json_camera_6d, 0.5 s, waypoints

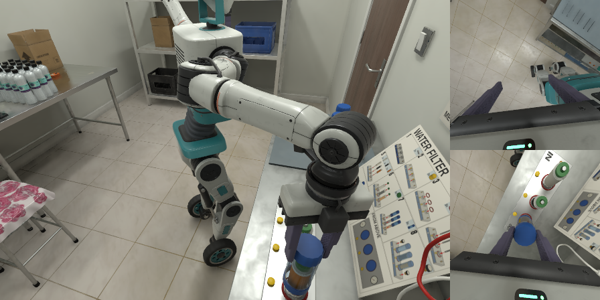R 158 196 455, 2 81 59, 100 -7 6, 57. L -10 -583 1223, 3 80 59, 36 54 -76, 128. Base. Camera 633, -3 -80 -59
{"right": {"position": [0.158, 0.196, 0.455], "rotation": [-0.091, -0.585, 0.806, 0.996, -0.071, 0.060], "gripper": 0.057}, "left": {"position": [-0.010, -0.583, 1.223], "rotation": [0.933, -0.236, 0.270, 0.357, 0.545, -0.759], "gripper": 0.128}, "base": [0.000, 0.000, 0.000]}

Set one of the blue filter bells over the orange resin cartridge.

{"right": {"position": [0.159, 0.221, 0.474], "rotation": [-0.092, -0.584, 0.807, 0.996, -0.072, 0.061], "gripper": 0.047}, "left": {"position": [-0.010, -0.582, 1.223], "rotation": [0.933, -0.236, 0.270, 0.357, 0.545, -0.759], "gripper": 0.128}, "base": [0.000, 0.000, 0.000]}
